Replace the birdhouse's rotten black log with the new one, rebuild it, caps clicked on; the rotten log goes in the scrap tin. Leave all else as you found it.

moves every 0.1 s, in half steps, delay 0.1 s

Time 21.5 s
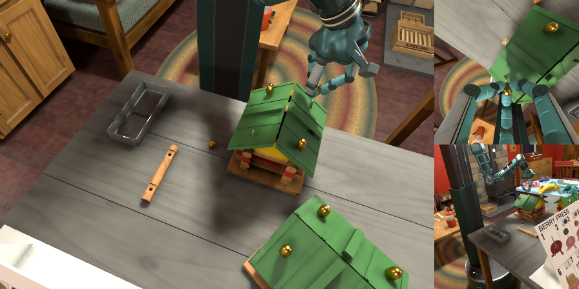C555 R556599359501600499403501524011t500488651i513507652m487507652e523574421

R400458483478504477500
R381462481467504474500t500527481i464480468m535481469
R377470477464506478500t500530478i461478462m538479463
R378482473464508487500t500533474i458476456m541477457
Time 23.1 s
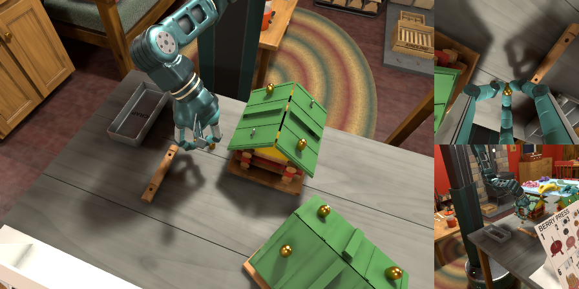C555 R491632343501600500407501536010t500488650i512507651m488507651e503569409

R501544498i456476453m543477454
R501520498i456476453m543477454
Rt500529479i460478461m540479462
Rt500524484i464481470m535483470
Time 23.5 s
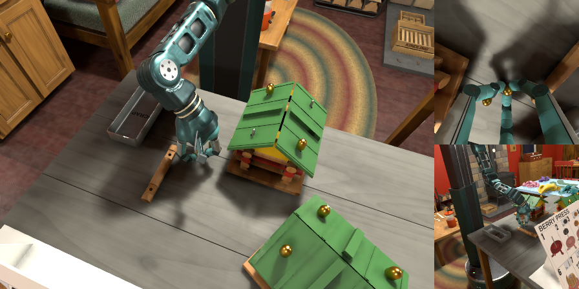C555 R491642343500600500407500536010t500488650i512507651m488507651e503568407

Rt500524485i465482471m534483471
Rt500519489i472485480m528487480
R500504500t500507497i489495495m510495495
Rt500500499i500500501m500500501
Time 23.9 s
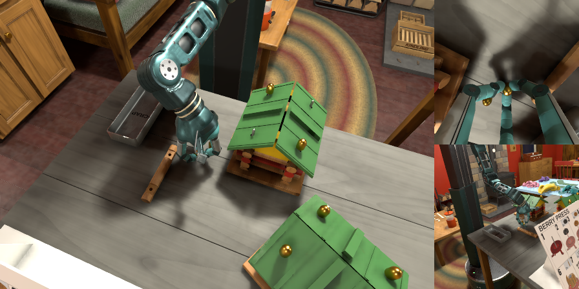C555 R491642343500600500407500536011t500488651i513507652m487507651e503568407

Rt500499499i501500500m499500500
Rt500499499i501501499m499501499
Rt500499499i501501499m499501499
Rt500498499i502501499m498501499
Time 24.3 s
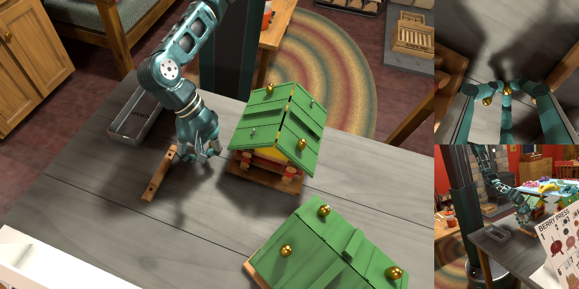C555 R491642343500600500407500536016t500485651i514508652m485508652e503568407

Rt500498500i502501500m498501500
R500498500t500499500i502501500
R500476500
R500452500t500499501
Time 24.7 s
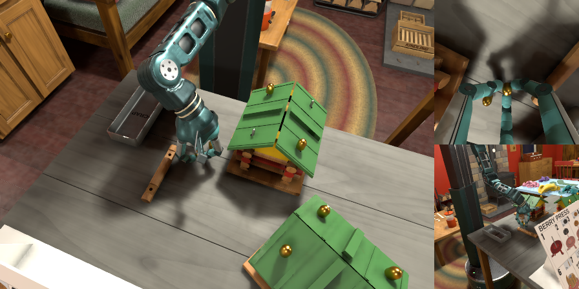C555 R491642343500600500407500536020t500483651i516509651m484509651e503568407

R501436498499496502500t500498502i501501501
R504432495493488502500t500497502m499501501
R514434489479466506500
R522442482466444514500
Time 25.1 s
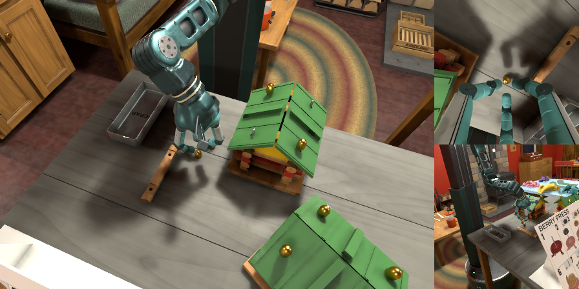C555 R492630343499600497405500532022t500481652i517510652m483510652e504570410

R529452477460428521500t500499500
R532460477457424527500
R533466475458424533500
R533472475461424538500
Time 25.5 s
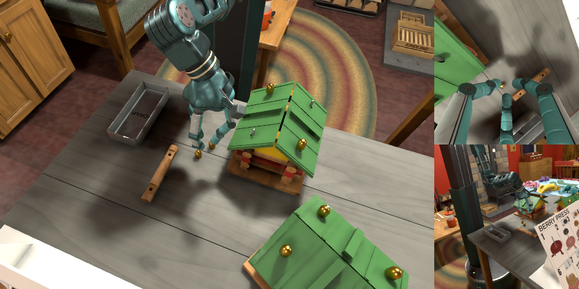C555 R497618338493594468402488487024t500480653i518510653m482510652e508572415

R535474476466424542500
R535476476468426546500
R537476476471428549500
R537476476474430554500
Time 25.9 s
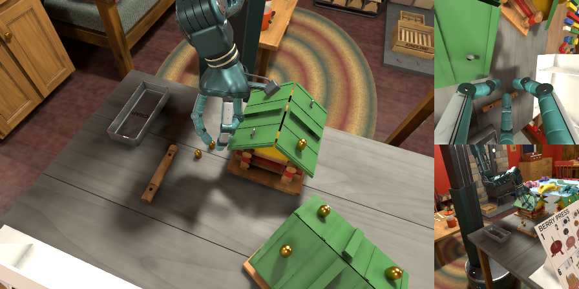C555 R504612332491580441430452446024t500480653i518510653m482510652e513573419

R539478477480432556500
R540480479486432558500
R540480479492434561500
R542480480498434563500
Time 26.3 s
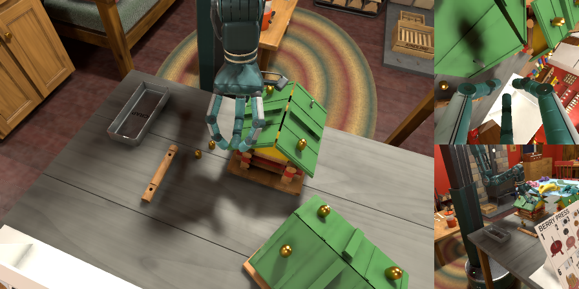C555 R512606327495568427487427433024t500480653i518510653m482510652e517574420

R541480482505434561500
R541482484511434560500
R541482487517432558500
R543484491524430556500
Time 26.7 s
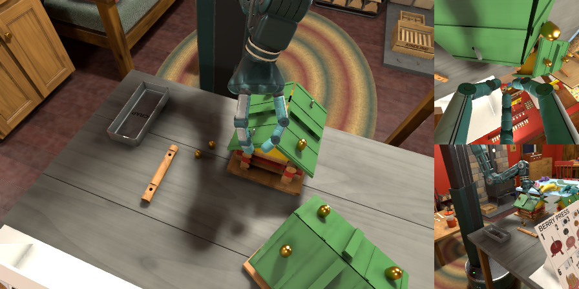C555 R521601322501569428550437441024t500480653i518510653m482510652e521573416

R542486493528430551500
R542488496532428549500
R541490500536426545500
R543492504537424540500
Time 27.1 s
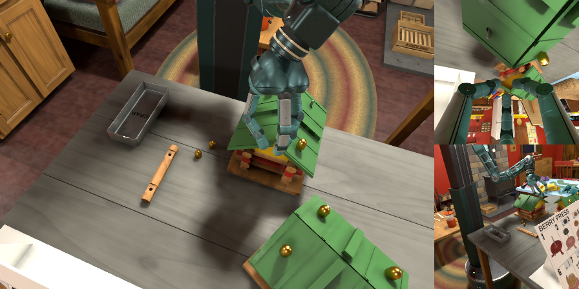C555 R530598321505584446592474469024t500480653i518510653m482510652e526569407

R544496510539424534500
R544502515543424530500
R544512522545424524500
R541524528542428518500
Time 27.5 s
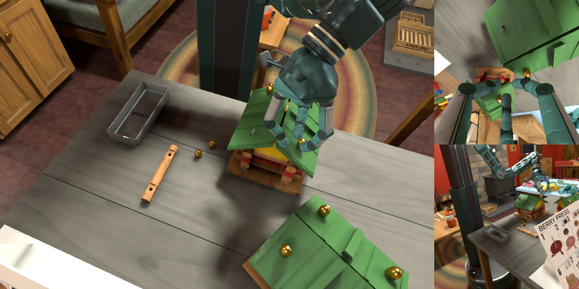C555 R539597324504597476598501520024t500480653i518510653m482510652e532565399

R528540525530450511500
R515552517516474505500
R505548509506490502500
R500534503
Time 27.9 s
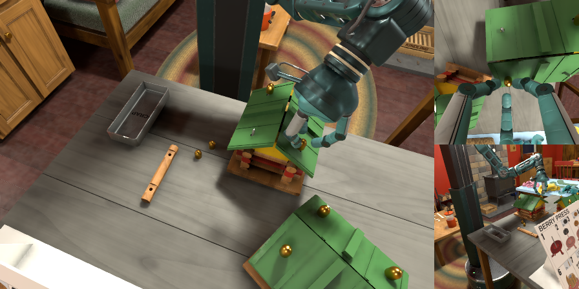C555 R545604329500600500584500555024t500480653i518510653m482510652e535564398

R499518502
R498508499
hold
hold
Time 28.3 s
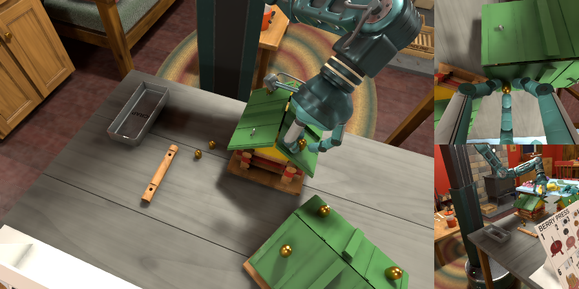C555 R545609329500600500583501556024t500480652i518510653m482510652e535564399

R500506500501500498500t500498500
R500508500t500498501
R500508500501500498500
hold
R499506502t500497501
hold
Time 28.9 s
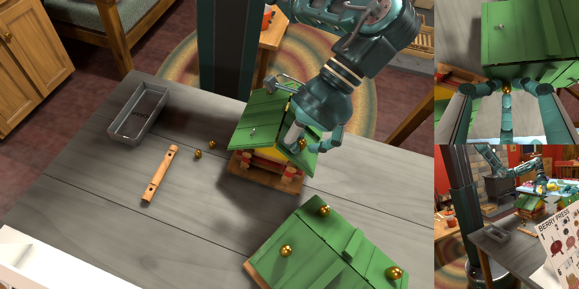C555 R545609329500600500583500556024t500481652i518510653m482510652e534564399

Rt500500501i497499500m502499500
Rt500503501i496497500m504498500
hold
Rt500504501i495497500m504498500
Rt500499500i499500500m504498500
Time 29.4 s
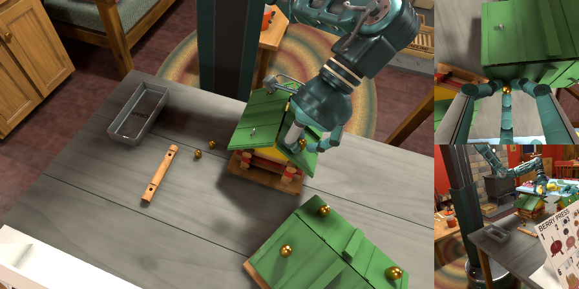C555 R545609329500600500583500556017t500484652i515509653m486508652e534564399

Rm504498500
Rt500502499i497498498m501499499
Rt500517492i478487486m519489487
Rt500531481i463478468m534480469
Rt500539470i455474452m543475453
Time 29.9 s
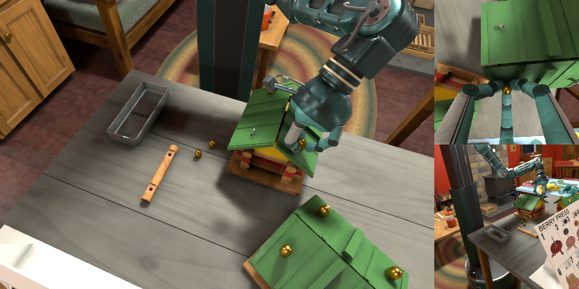C555 R545609329500600500583500556012t500485652i513507652m488507652e534564399

R500500503
R500484503t500536472m541476456
R500468503
R500454503
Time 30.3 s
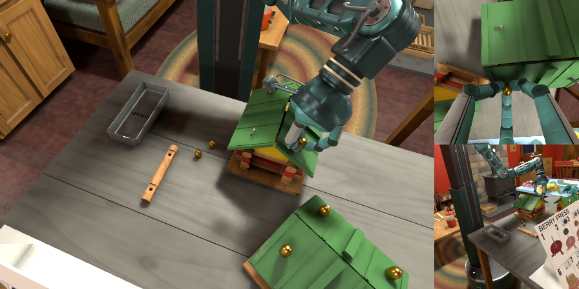C555 R545608329500600501583499556010t500487651i512507652m489506651e534564399

R500458497
R493472477504494501500
R482490455509484502500
R463514429512466502500
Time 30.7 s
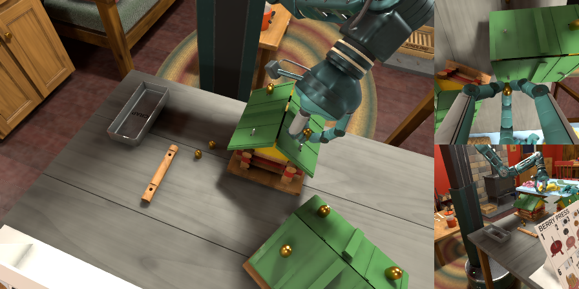C555 R545600328500600501582499557010t500487651i513507652m489506651e535562396

R440538415513450500500
R423566427504442498500
R418588449494442495500
R429612476487452494500
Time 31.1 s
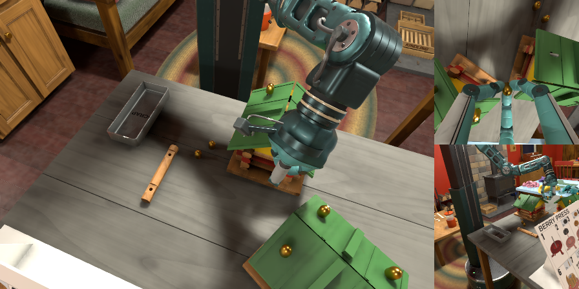C555 R531610312498600509556494583010t500487651i513507652m489506651e530557386

R449624493485466496500
R472622503490482497500
R489608501493492499500
R497580500
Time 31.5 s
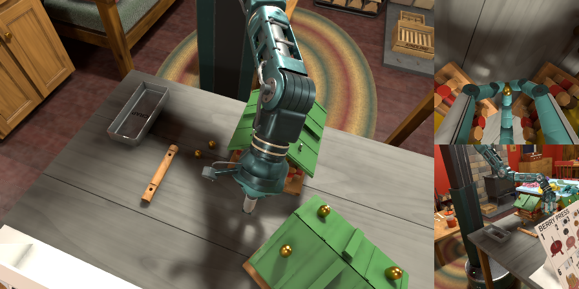C555 R522633310500600502537498593010t500487651i513507652m489506651e522560390

R500552500497498500500
R500526500
hold
hold
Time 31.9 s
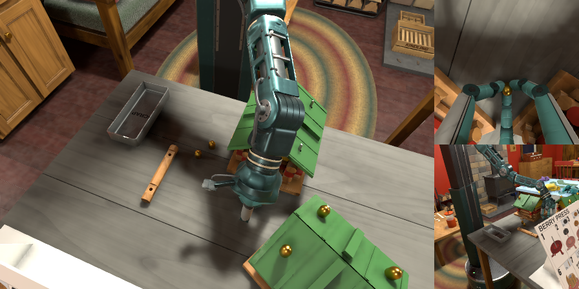C555 R521642310500600500536500593010t500487651i513507652m489506651e522558387

hold
hold
R500504497
hold
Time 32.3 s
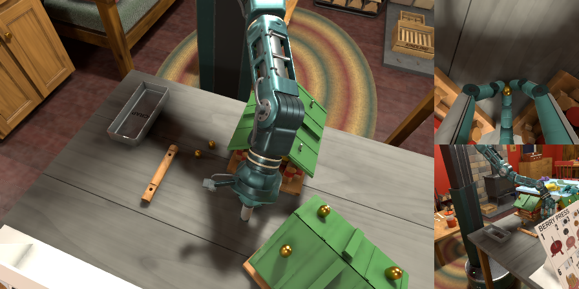C555 R521642310500600500536500593010t500487651i513507652m489506651e522558387

hold
hold
R500504497t500520489i473484481m525486482
Rt500499500i499500500m501500500
Ri501500500m499500500
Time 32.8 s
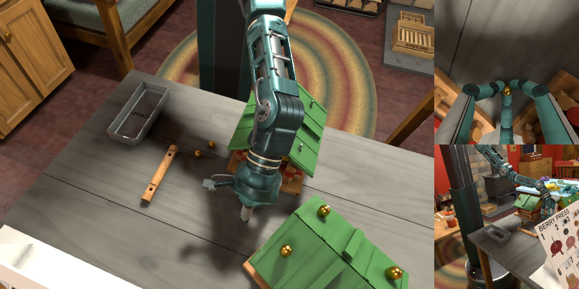C555 R521642310500600500536500593010t500487651i513507652m489506651e522558387

Rt500499500
Rt500499499i501501500m500500499
Rt500498499i502501500m499500499
Ri503502500m499501499
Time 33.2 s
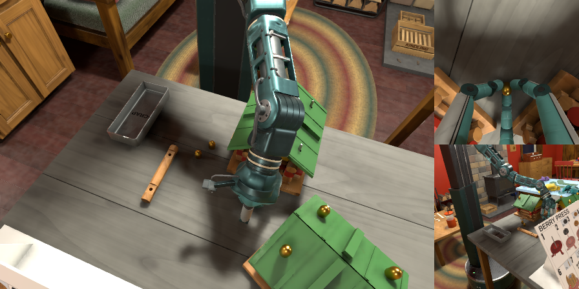C555 R521642310500600500536500593016t500484651i514508652m487508652e522558386

hold
R500488500
R498458499t500501500i503502501
R500420500i501501500m499500500
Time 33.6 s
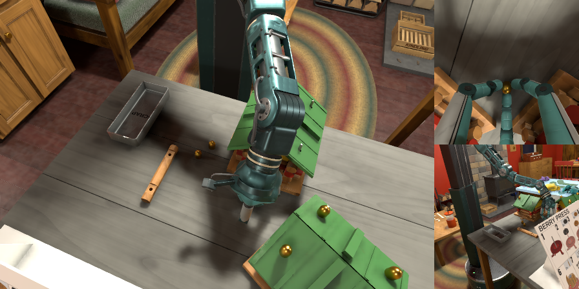C555 R521640310500600500536500593019t500482651i516509652m486508651e522558387

R501390506500498500500t500499501m498501501
R503374515500494500500t500497501m497502501
R504370527502492501500t500497501i501500500
R509382549503488500500i501500501m498501501
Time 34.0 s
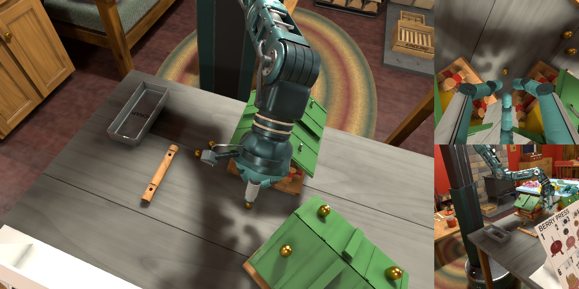C555 R521616312500600499534501594022t500481651i517510652m484509652e522563394

R514402578503482500500t500499501
R518434605502480501500t500499501
R523464624502480501500
R525490634503480500500
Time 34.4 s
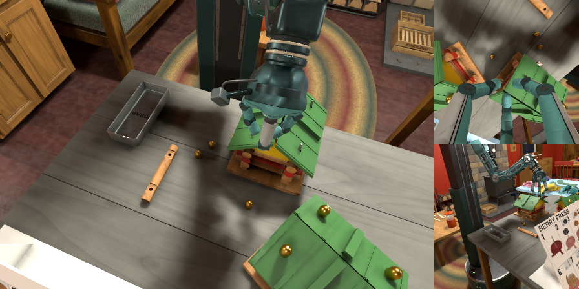C555 R525598330499600499522501598025t500480652i518510653m482510652e522569405

R527508635503482500500
R525520631503486500500
R524530623503488500500
R519536598501490498500
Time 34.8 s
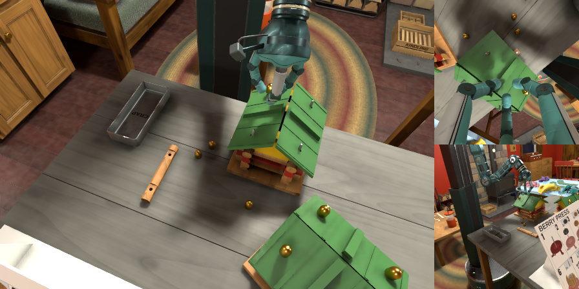C555 R531599357499600499510501599025t500479653i518510653m482510652e520575428

R512540558501494498500
R505540525
R502538507
R500528500
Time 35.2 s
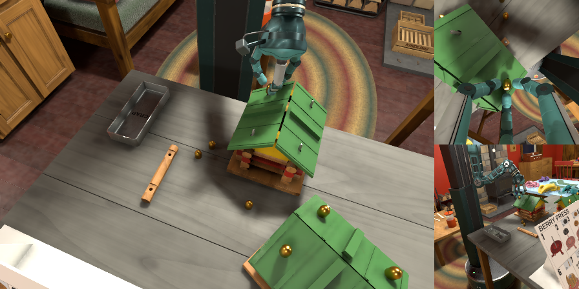C555 R533607369500600500506500600025t500479653i518510653m482510652e516575444

R500514500
hold
Rm498501501
hold
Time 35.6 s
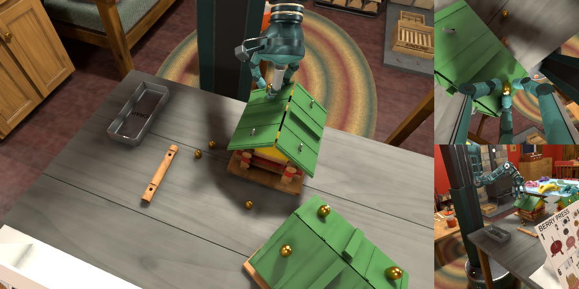C555 R533609369500600500506500600024t500479653i518510653m484510652e516575445

hold
Rt500503500i497498500m500500501
Rt500505500i495497500m503498501
Rt500505500
Rt500505500i495497500m504498501
Rt500501500i495497500m504497500
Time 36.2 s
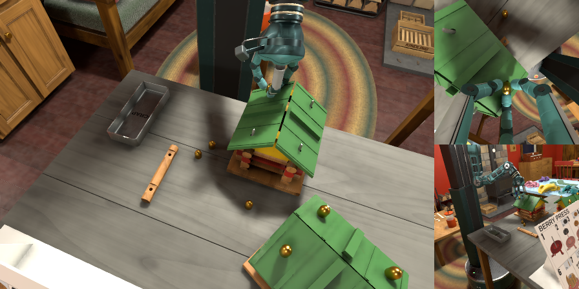C555 R533609369500600500506500600018t500483653i515509653m485509652e516575445

Rt500508496i489494494m510494495
Rt500524485i471483477m528484478
Rt500536473i459476457m541477458
R501500498t500536472i458476455m541476456
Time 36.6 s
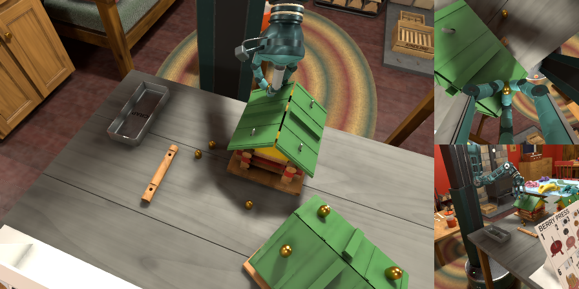C555 R533609369500600500506500600012t500486652i512507652m488507652e516575445

R501486498t500531479i463479465m536479466
R500468500t500529481i465480468m534480469
R500456500t500532477i461478462m538478463
R497462500
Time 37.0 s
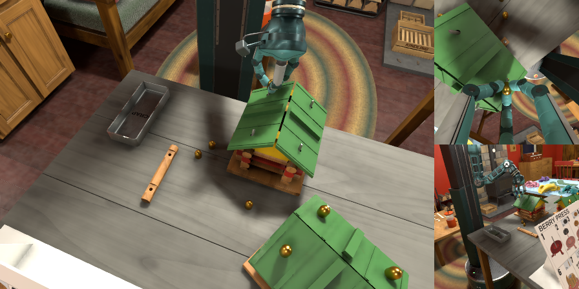C555 R533606369500600500506500600011t500486651i512507652m488507652e516575444

R483478499500506500500t500527482i466481471m533481472
R463500495500514500500
R432530491500526497500
R406554488500538497500
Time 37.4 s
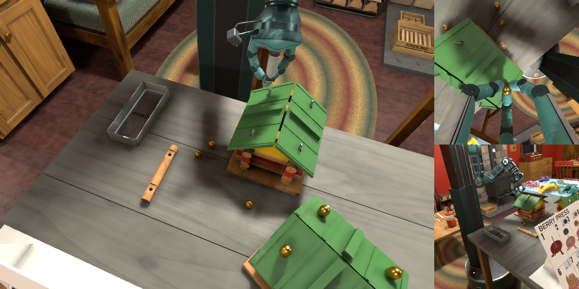C555 R528601368500600500513500599011t500486651i512507652m488507652e517576442

R390570486498544499500t500529481i465480468m535480469
R387576483498546499500t500532477i461478462m538478463
R389580482499546502500t500535473i459476456m541477457
R388582479499548502500t500537471i457475453m542476454
